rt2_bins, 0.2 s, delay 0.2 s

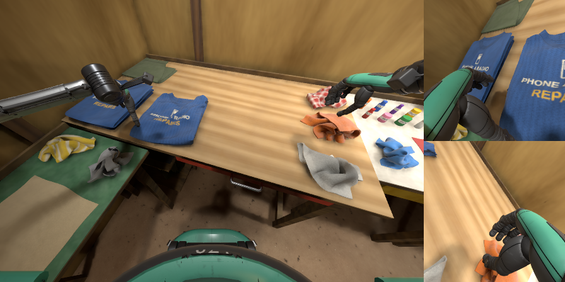R 488 -392 1003, 10 2 -99, 96 25 10, 34, tips 15 23 124, 21 71 125, 4 71 125, -13 72 122, -28 74 109. L 543 298 929, 6 4 -100, -87 -49 -7, 96, tips 15 12 123, 21 -106 124, 4 -106 125, -12 -107 121, -28 -103 103. Base. Head 0 46. Camera 131 -1 1293, 61 0 -79, 0 -100 0

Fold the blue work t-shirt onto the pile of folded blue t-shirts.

0 128 128 128 128 128 128 166 128 128 128 128 128 128 128 128 128 128 128 128 128 128 128 131 113 128 128 128 121 0 128 128 128 128 128 128 128 128 128 128 128 128 128 128 128 133 128 135 128 128
